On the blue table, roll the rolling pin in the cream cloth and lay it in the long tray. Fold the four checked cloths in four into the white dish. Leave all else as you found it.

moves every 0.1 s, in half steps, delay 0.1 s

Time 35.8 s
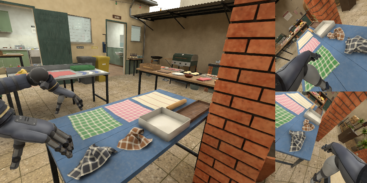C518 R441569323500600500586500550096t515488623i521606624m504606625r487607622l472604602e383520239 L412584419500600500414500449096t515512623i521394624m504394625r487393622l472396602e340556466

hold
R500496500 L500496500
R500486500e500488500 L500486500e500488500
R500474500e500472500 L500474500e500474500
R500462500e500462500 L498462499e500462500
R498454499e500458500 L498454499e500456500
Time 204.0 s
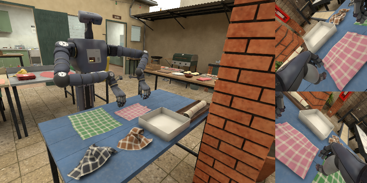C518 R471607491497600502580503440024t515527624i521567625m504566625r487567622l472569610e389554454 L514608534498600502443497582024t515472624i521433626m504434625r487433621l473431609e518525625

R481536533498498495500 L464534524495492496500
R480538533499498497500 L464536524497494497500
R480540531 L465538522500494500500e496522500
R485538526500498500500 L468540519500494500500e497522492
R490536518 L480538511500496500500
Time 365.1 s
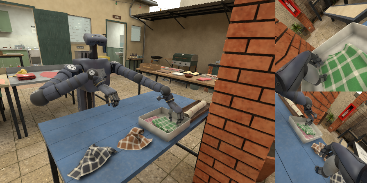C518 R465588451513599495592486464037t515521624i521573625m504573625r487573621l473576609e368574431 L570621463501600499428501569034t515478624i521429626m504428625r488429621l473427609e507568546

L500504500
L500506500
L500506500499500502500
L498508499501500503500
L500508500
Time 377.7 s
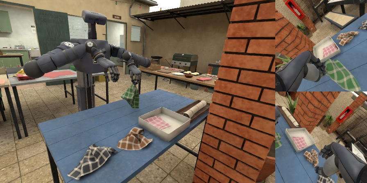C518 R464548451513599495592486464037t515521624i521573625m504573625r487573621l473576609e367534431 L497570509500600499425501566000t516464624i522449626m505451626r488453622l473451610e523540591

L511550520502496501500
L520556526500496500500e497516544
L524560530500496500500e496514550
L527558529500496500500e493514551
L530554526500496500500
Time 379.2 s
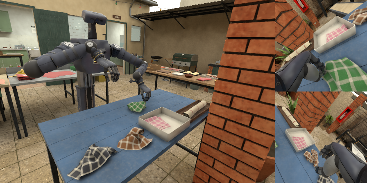C518 R464548451513599495592486464037t515521624i521573625m504573625r487573621l473576609e367534431 L524611523503600497419504559000t516464624i522449626m505451626r488453622l473451610e518548618

L543542505499500497500
L538536503
L530528502
L519518501
L511510500
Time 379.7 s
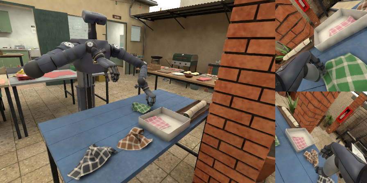C518 R465548451513599495592486464037t515521624i521573625m504573625r487573621l473576609e367534431 L534620524504600497419505559000t516464624i522449626m505451626r488453622l473451610e517550618

L506504500
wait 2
Lt505462480
Lt503472488i498514493m499505495r499494501l499495500
Lt500494497i499496499m498489500r499486501l498483501
Lt499511500i499484500m499483500r500484500l499476500
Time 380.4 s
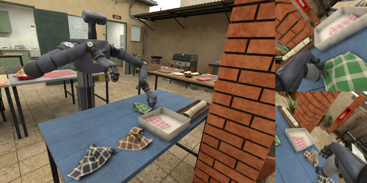C518 R464548451513599495592486464037t515521624i521573625m504573625r487573621l473576609e367534431 L535621524504600497419505559000t516464624i523448626m504449626r487450622l472448610e517550618

Lt499515501i498483500m500487499r500482500l501484499
Li499485499m501488499r501489499l502493499
Lt500506501i499494500m500494500l501498499
Lt500501500l500499500
hold
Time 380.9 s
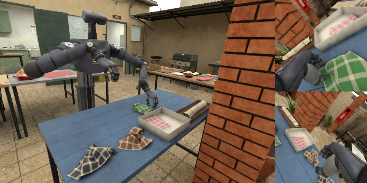C518 R464548451513599495592486464037t515521624i521573625m504573625r487573621l473576609e367534431 L535621524504600497419505559033t515477625i521429626m504430625r488430621l473428609e517550618

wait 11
L500494500t500497500i500503500m500501500r500502500l500502500
L500486500500502500500t500492499i500505499m500503499
L502476501500504500500t500497500i500503500m500501500
L503468499500506500500t500501500i501500500m500501500
L503464499500510500500i500499500
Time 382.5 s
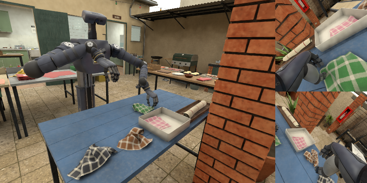C518 R464548451513599495592486464037t515521624i521573625m504573625r487573621l473576609e367534431 L536618524504600497421505561024t515472624i521433625m504432625r488432621l473429609e518548619

L503466497500514500500i500499500e510472507
L500474494502520501500
L499480493502526501500
L496484490502528501500
L493486486502528501500
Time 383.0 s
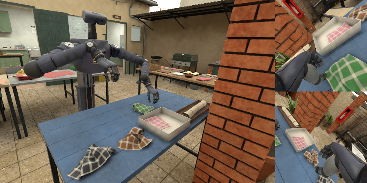C518 R465548451513599495592486464037t515521624i521573625m504573625r487573621l473576609e367534431 L535610522503600497435504576027t515474624i521432625m504432625r488432621l473429609e520541620

L491488485503528503500
L491490485503528503500
L487492484502528501500
L487494484502528501500
L487496484501528503500
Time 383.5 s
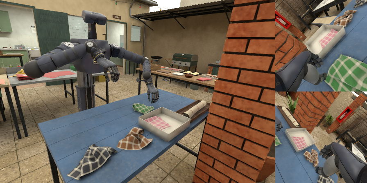C518 R465548451513599495592486464037t515521624i521573625m504573625r487573621l473576609e367534431 L533607518501600499456502590027t515474624i521432625m504432625r488432621l473429609e522538618

L487498486501528503500
L488498486502528501500
L487500486503528499500e509484480
L485500485502528501500
L485502485502528501500
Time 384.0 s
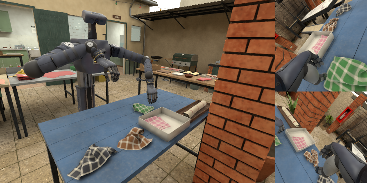C518 R465548451513599495592486464037t515521624i521573625m504573625r487573621l473576609e367534431 L529607514500600501481499598027t515474624i521432625m504432625r488432621l473429609e524534613

L485504485503528499500
L484504482503528499500
L483504484502528501500
L483504484504528502500
L485506485504528500500
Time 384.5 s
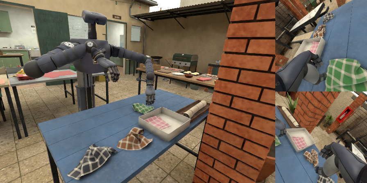C518 R464548451513599495592486464037t515521624i521573625m504573625r487573621l473576609e367534431 L525608509500600503508497600027t515474624i521432625m504432625r488432621l473429609e525534606

L483506484503528499500
L485508485502528501500
L485508485502528501500
L484514487501528498500
L484518487501526498500
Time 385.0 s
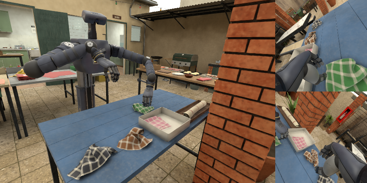C518 R465548451513599495592486464037t515521624i521573625m504573625r487573621l473576609e367534431 L520610505502600505535495594027t515474624i521432625m504432625r488432621l473429609e524537599

L488516488502522501500
L491514492502518501500e497506477
L493512495501512498500
L496506498501508498500
R499500502
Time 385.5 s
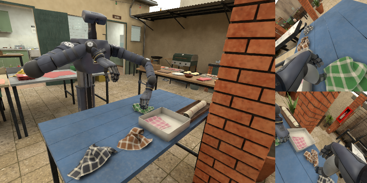C518 R465548451513599495592486464037t515521624i521573625m504573625r487573621l473576609e367533431 L517614503504600506550493586027t515474624i521432625m504432625r488432621l473429609e523539593

L500500500
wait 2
L500502500
L500504500
L498508499
L498514499
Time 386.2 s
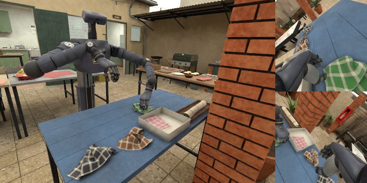C518 R464548451513599495592486464037t515521624i521573625m504573625r487573621l473576609e367534431 L517615503504600506551493586027t515474624i521432625m504432625r488432621l473429609e523540593

L498520499
L498522499
L498524499
L498524499
L499518497
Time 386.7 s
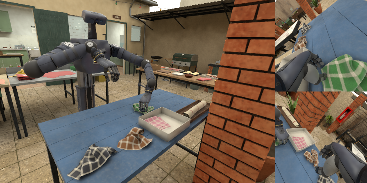C518 R464548451513599495592486464037t515521624i521573625m504573625r487573621l473576609e367534431 L517621502503600506551493586027t515474624i521432625m504432625r488432621l473429609e522543592

L499514497
L498510499
L500506500
L500502500
hold
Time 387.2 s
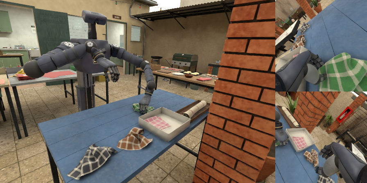C518 R464548451513599495592486464037t515521624i521573625m504573625r487573621l473576609e367534431 L517624502504600506551493586027t515474624i521432625m504432625r488432621l473429609e521545591

hold
R500500500
L500500500
L500504500
L500508500
L500508500
hold
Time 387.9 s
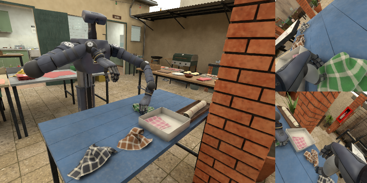C518 R464548451513599495592486464037t515521624i521573625m504573625r487573621l473576609e367534431 L517625502504600506551493586027t515474624i521433625m504432625r488432621l473429609e521545591

L501506503500498500500
Li500499500
hold
Lt500500501
hold
L501506503i500498500
Li500498501
hold
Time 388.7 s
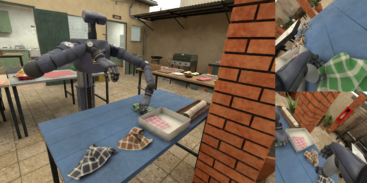C518 R464548451513599495592486464037t515521624i521573625m504573625r487573621l473576609e367534431 L516625502503600506551494586027t515474625i521433625m504432625r488432621l473429609e521546591

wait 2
Lt500494499i500503500m500504500r500503500l500504500
Lt500493499i500505500m500505500r500504500l500505500
Li500506500m500505500r500504500l500505500
Lt500496500i500506500m500505500r500504500l500505500
L500508504t500497500i500506500m500505500r500504500l500505500
Lt500497500i500507499m500505500r500504500l500505500
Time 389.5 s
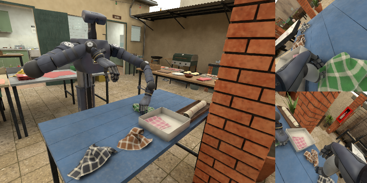C518 R464548451513599495592486464037t515521624i521573625m504573625r487573621l473576609e367534431 L516625502503600505550494586012t515466624i521439626m504440625r488438621l473437609e521546591

Lt500496500i500507499m500505500r500504500l500506500
Lt500496500i500506500m500505500r500504500l500506500
Lt500496500i500505500m500505500r500504500l500506500
Lt500495500i500506500m500506500r500504500l500506500
L502510505t500494500i500507499m500506500r500504500l500506500
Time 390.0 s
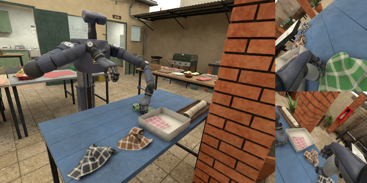C518 R464548451513599495592486464037t515521624i521573625m504573625r487573621l473576609e367534431 L516625502503600505550494586002t515463625i521446626m504446626r488444621l472445610e521546591

Lt500493499i500507498m500506499r500504500
L500508504t501489497i499507497m501504498r500507500
Lt503473489i498514494m501508496r500506500
Lt505460480i497521490m502512494
Lt506456475i497524488m501514492
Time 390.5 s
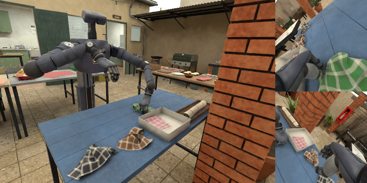C518 R464548451513599495592486464037t515521624i521573625m504573625r487573621l473576609e367534431 L516625502504600505550493586000t515462626i522449626m506449626r488452622l472451610e521546591

hold
Lm497513493
hold
hold
L501508503
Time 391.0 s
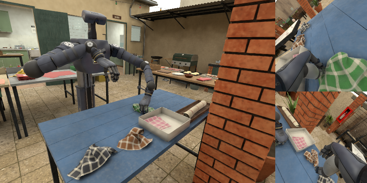C518 R464548451513599495592486464037t515521624i521573625m504573625r487573621l473576609e367534431 L516625502504600506550493586000t515461625i521449626m505450626r488453621l472451609e521546591

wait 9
L502502501
L501502503
L502498505
L502490505499502502500
L502480505
L502474505497500501500
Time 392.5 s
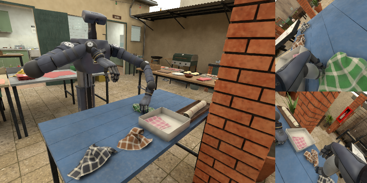C518 R465548451513599495592486464037t515521624i521573625m504573625r487573621l473576609e367534431 L517624503503600506551494586000t515461625i521449626m505451626r488453621l472451609e521545592

L506472507497496501500
L506474507499494502500
L506474507500494500500
L508474508500494500500
L509476510497492501500
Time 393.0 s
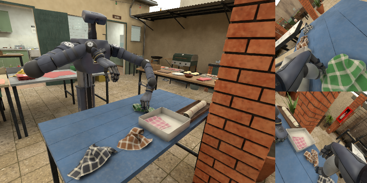C518 R465548451513599495592486464037t515521624i521573625m504573625r487573621l473576609e367534431 L519616505502600505547495588000t515461625i521449626m505451626r488453621l472451609e523541597

L509476510497492501500
L507480509500494500500
L508484508500496500500
L504492506
L501494503500498500500
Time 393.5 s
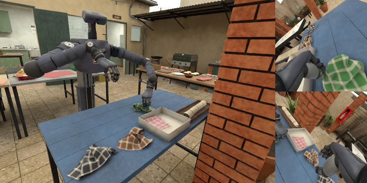C518 R465548451513599495592486464037t515521624i521573625m504573625r487573621l473576609e367534431 L521611507502600503543496590000t515461625i521449626m505451625r488453621l472451609e524539601

hold
L502500501
hold
hold
hold
hold
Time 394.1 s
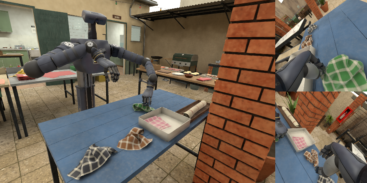C518 R465548451513599495592486464037t515521624i521573625m504573625r487573621l473576609e367534431 L521611507502600504542496591000t515461625i521449626m505451625r488453621l472451609e524538601

R500504504t500505500i500496500m500495500r500496500l500495500 L501496503500498500500
R502508510 L503492503499496502500
R507518518499498502500i500496500r500496500 L504486506499494502500e504484510
R511526524501496503500t500507499i500497500 L507482509500490500500e505482515
R514534534501494503500t499501500i500499500 L510476513498486499500e503484523
R517542542501494503500t500505499i500497500m500498500 L512472518498484499500
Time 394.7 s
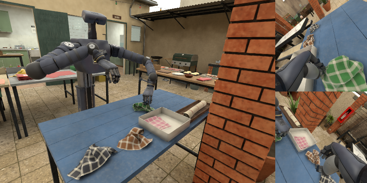C518 R467554457511599496593488466024t515528624i521568625m504568625r487569621l473571609e371537432 L522606509501600503535497594000t515461625i521449626m505451625r488453621l472451609e525535605

R520544545501494503500t500498500i500500501m500500501 L511472520497484501500
R520544545501494503500i500501500m500501500 L511476520499484502500
R520544545502494505500t500497501i500501500m500501500 L513482521499482502500
R520544545502494505500 L513488521500482500500
R521544548501492503500 L512490523498482499500
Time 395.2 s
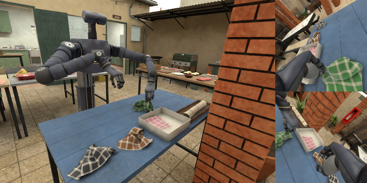C518 R472565468508600497595492471026t515526624i521568625m504568625r487569621l473571609e381545435 L525601514500600502520498598000t516461625i521449626m505451625r488453621l472451609e525531613

R521542548499492502500 L511490524498482499500
R521540548501492503500 L511492526500482500500
R521540548501490503500 L512494527499482502500
R522542546501490503500 L512496527499482502500
R522542546501492503500 L511496526498482499500
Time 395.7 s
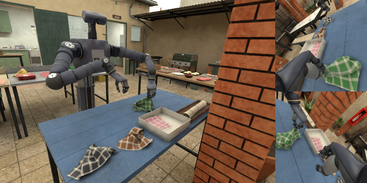C518 R478577482505600499598495479027t515526625i521568626m504568625r487569621l473571609e391553440 L529599521499600501503500600000t516461625i521449626m505452625r488453621l472451609e523529622

R522542546501492503500 L510496528498482499500
R523542544501492503500e532520522 L512498529500482500500
R523544544499492502500e530518521 L512502529500482500500
R523544544499492502500 L510504528500482500500
R523544542501492503500 L512506529500482500500
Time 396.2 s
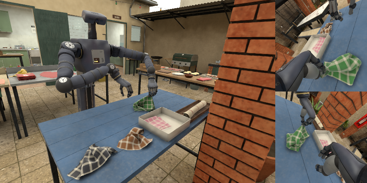C518 R485590495502600499599498488027t515526625i521568626m504568625r487569621l473571609e399560447 L532599529500600500484500599000t516460625i521449626m505452625r488453621l472451609e521528630

R523544542502492501500 L511510531500482500500
R523546542500492500500 L511512531500482500500
R522544540499492502500 L509514530500482500500
R518538534501494503500 L507514525500484500500
R515530526500494500500 L507510520500488500500
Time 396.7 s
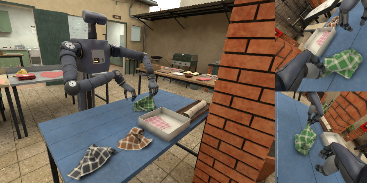C518 R491602505500600500600500494027t515526625i521568626m504568625r487569621l473571609e406566454 L535602537500600499469500595000t517460625i521449626m505452625r488453621l472451609e518528636

R510520517500496500500 L505508515500492500500
R505512509 L501504507
R502504505 L501502503501498498500e502492501
Le503492499
hold
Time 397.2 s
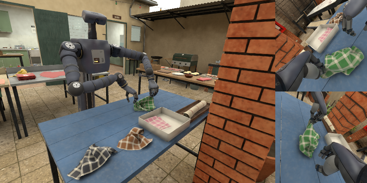C518 R493606509500600500600500497027t515526625i521568626m504568625r487569621l473571609e408567457 L536603539500600499463501593000t517460625i521449626m505452625r488453621l472451609e517528637

hold
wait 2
R500502500t500502500i500498500m500498500r500498500l500498500 L500498500
R502504501t500505499 L501498503
R504508506t500501500i500499500m500499500 L503494503500498500500
R507510509501500498500m500499500 L504492506499496502500
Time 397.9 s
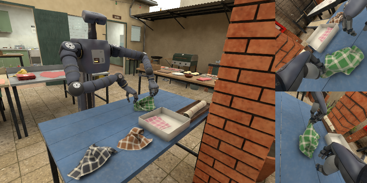C518 R493607509500600500600500497022t515529624i521566626m504566625r487567621l473569609e408567457 L536603540500600500463500593000t517460625i521449626m505453625r488453621l472451609e517527637

R511514511499502497500 L505490509499494502500
R512518512499502497500 L505488509500492500500
R513520514500502496500 L505486509500492500500
R513520514 L507488509500494500500
R512520514501502498500 L509488510502494501500
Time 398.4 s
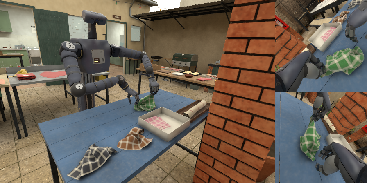C518 R497612513503600500600497495023t515528624i521566626m504566625r487567621l473569609e410570461 L538600542500600499457500590000t517460625i521449626m505453625r488453621l472451609e516526640

R512518514500502496500 L507488509502494501500
R511516511 L505490509500494500500
R508512508 L503492508
R506508507501500498500e506498502 L502494505500498500500
R503504503 L501496503500498500500
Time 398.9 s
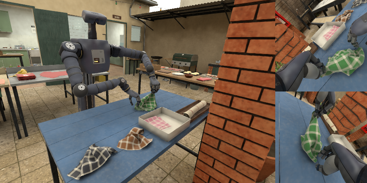C518 R499616516505600500600495494023t515528624i521566626m504566625r487567621l473569609e411572464 L539597545499600500453500588000t517460625i521449626m505453625r488453621l472451609e515525642

hold
R500500500
L500500500
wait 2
R500502500500502500500
R501504503500506500500
